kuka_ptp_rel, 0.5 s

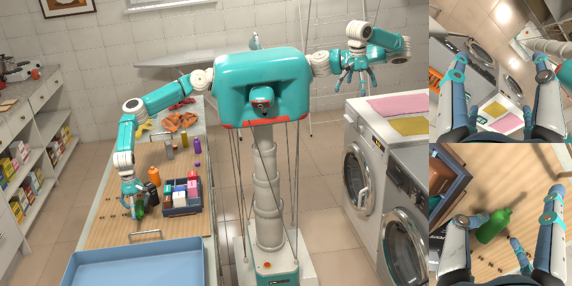R joints 35 76 -46 72 -95 76 -91, 430 -589 80, -1 1 -100, 3 -100 -1, 55, tips 0 -34 123, 92 0 112, 0 34 123, -96 0 108. L joints 76 81 -34 119 -62 115 -25, 327 323 422, 0 0 -100, 0 -100 0, 126, tips 0 73 123, 73 0 123, 0 -73 123, -73 0 123. Torso joints 561. Base. Camera 1693 -226 996, -88 -1 -47, 5 99 -12

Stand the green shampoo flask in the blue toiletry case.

R: PTP_REL {A1 -1.16, A2 -3.83, A3 -1.41, A4 -4.07, A5 -1.69, A6 -3.47, A7 -1.46}
R: GRIP(43.9)
R: SET_thumb({thumb_x 0.0, thumb_y 7.1, thumb_z 0.0})
R: SET_index({index_x 0.3, index_y 0.0, index_z -0.6})
R: SET_middle({middle_x 0.0, middle_y -5.8, middle_z 0.1})
L: PTP_REL {A1 -0.04, A2 0.07, A3 0.03, A4 0.03, A5 0.02, A6 -0.03, A7 -0.03}
